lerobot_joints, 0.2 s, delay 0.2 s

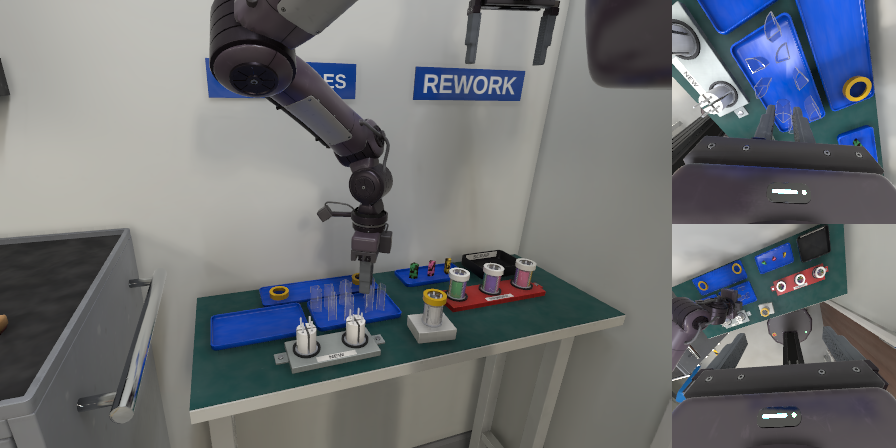R joints 153 -5 -137 100 -25 54 -160, 443 30 496, 0 0 -100, 0 -100 0, 110. L joints 52 45 -86 81 -61 -22 12, 439 250 71, 0 0 -100, 95 -31 0, 25. Torso joints 925. Base. Camera -216 367 439, 94 -8 -34, -8 -100 2
{"right_j1.pos": 153.3, "right_j2.pos": -5.1, "right_j3.pos": -136.7, "right_j4.pos": 99.9, "right_j5.pos": -25.5, "right_j6.pos": 54.1, "right_j7.pos": -159.6, "right_grip.pos": 100, "left_j1.pos": 51.7, "left_j2.pos": 45.3, "left_j3.pos": -86.4, "left_j4.pos": 81.5, "left_j5.pos": -60.8, "left_j6.pos": -22.1, "left_j7.pos": 11.7, "left_grip.pos": 22, "t1.pos": 924.7, "forward.pos": 0.0, "left.pos": 0.0, "turn_left.pos": 0.0}

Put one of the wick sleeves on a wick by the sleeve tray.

{"right_j1.pos": 153.4, "right_j2.pos": -5.1, "right_j3.pos": -136.6, "right_j4.pos": 99.9, "right_j5.pos": -25.5, "right_j6.pos": 54.1, "right_j7.pos": -159.6, "right_grip.pos": 100, "left_j1.pos": 55.5, "left_j2.pos": 52.2, "left_j3.pos": -82.6, "left_j4.pos": 93.6, "left_j5.pos": -69.5, "left_j6.pos": -21.4, "left_j7.pos": 17.1, "left_grip.pos": 20, "t1.pos": 924.7, "forward.pos": 0.0, "left.pos": 0.0, "turn_left.pos": 0.0}
